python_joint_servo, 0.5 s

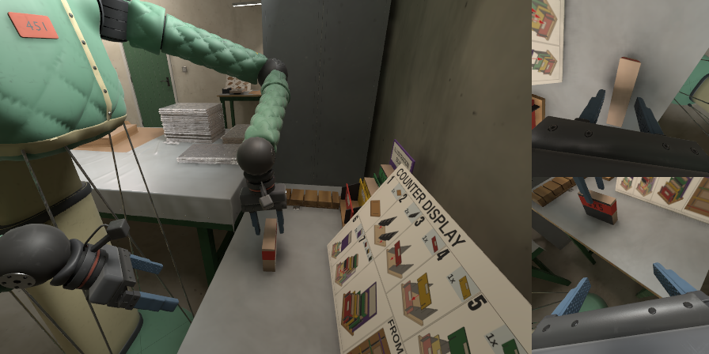R joints -33 26 -5 139 -147 57 -30, 415 -206 107, 54 45 -71, 72 -68 12, 110. L joints 67 32 -103 114 -126 77 7, 585 20 88, 12 2 -99, -99 -12 -12, 52. Torso joints 928. Base. Camera 696 -494 500, -20 88 -44, 98 20 -4
right.servo_j([-0.584, 0.462, -0.080, 2.419, -2.558, 0.996, -0.515])
right.gripper.move(0.110)
left.servo_j([1.175, 0.554, -1.805, 1.993, -2.200, 1.343, 0.120])
left.gripper.move(0.052)
torso.move(0.928)
base.move(0.000, 0.000, 0.000)

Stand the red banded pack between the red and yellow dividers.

left.servo_j([1.169, 0.553, -1.807, 1.985, -2.204, 1.338, 0.118])
left.gripper.move(0.026)
